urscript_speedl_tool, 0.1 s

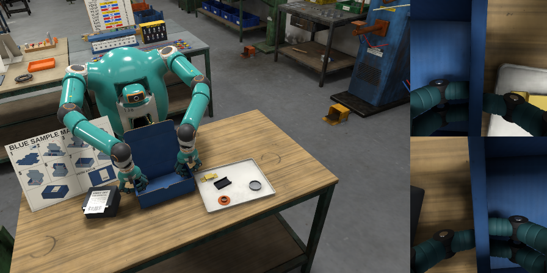R -356 869 818, -1 99 11, 93 -4 37, 4, tips 0 -9 129, 12 13 130, -12 13 130. L -135 867 908, -7 99 9, 93 3 37, 4, tips 0 9 128, 12 -12 130, -12 -12 130. Base. Camera 1739, -4 59 80, 100 7 0

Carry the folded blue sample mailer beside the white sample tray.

speedl(in_tool([-0.005, -0.002, 0.027, 0.00, 0.00, 0.00]), a=5) # right
rq_move(255) # right
set_thumb([0.000, 0.000, 0.000]) # right
set_index([0.000, 0.000, 0.000]) # right
set_middle([0.000, 0.000, 0.000]) # right
speedl(in_tool([-0.005, 0.001, 0.032, 0.00, 0.00, 0.00]), a=5) # left
rq_move(255) # left
set_thumb([0.000, 0.000, 0.000]) # left
set_index([0.000, 0.000, 0.000]) # left
set_middle([0.000, 0.000, 0.000]) # left
set_base([0.000, 0.000, 0.00])
